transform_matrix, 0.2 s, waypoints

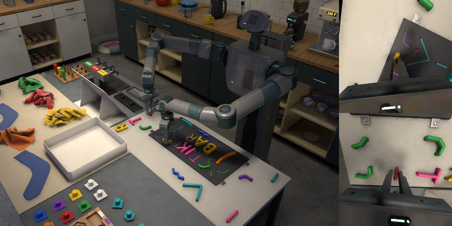R 490 -447 18, 0 0 -100, 99 -10 0, 21. L 604 -142 24, 4 1 -100, -85 -53 -4, 16. Base. Camera 1480 904 1171, -54 -62 -57, -75 66 -1
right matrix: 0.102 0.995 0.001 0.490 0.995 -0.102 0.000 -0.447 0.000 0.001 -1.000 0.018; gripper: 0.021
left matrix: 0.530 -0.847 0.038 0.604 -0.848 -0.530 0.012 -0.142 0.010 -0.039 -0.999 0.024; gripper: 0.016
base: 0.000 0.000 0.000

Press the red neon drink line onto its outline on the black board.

right matrix: 0.102 0.995 -0.001 0.491 0.995 -0.102 0.000 -0.447 0.000 -0.001 -1.000 0.017; gripper: 0.000
left matrix: 0.529 -0.847 0.054 0.603 -0.848 -0.529 0.027 -0.141 0.006 -0.059 -0.998 0.002; gripper: 0.000
